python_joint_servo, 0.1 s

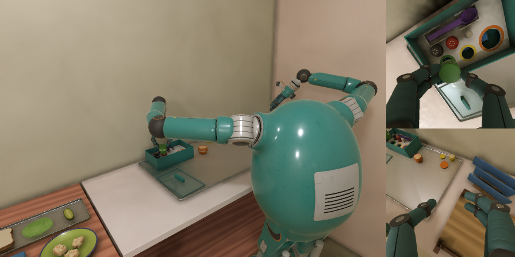R joints 68 82 -41 117 -82 62 -86, 476 -192 255, 41 49 -77, 76 -65 0, 53, tips 0 -36 145, 12 34 147, -12 35 147. L joints 64 78 -48 79 -92 94 -86, 489 474 129, 2 2 -100, -18 -98 -2, 34, tips 0 26 145, 12 -25 146, -12 -25 146. Torso joints 486. Base. Camera -783 638 689, 90 -24 -35, -28 -96 -6
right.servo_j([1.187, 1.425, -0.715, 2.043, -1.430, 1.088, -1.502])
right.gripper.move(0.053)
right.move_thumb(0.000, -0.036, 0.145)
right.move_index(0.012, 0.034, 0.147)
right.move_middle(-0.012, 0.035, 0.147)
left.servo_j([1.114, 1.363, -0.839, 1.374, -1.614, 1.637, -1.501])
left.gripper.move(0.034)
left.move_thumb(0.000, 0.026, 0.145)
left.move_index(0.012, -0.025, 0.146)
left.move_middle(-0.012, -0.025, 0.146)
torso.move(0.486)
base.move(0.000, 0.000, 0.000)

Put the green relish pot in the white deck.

right.move_thumb(0.000, -0.035, 0.145)
right.move_index(0.012, 0.034, 0.146)
right.move_middle(-0.012, 0.034, 0.147)
left.servo_j([1.078, 1.372, -0.843, 1.370, -1.621, 1.598, -1.522])
left.gripper.move(0.018)
left.move_thumb(0.000, 0.011, 0.140)
left.move_index(0.012, -0.012, 0.143)
left.move_middle(-0.012, -0.013, 0.143)
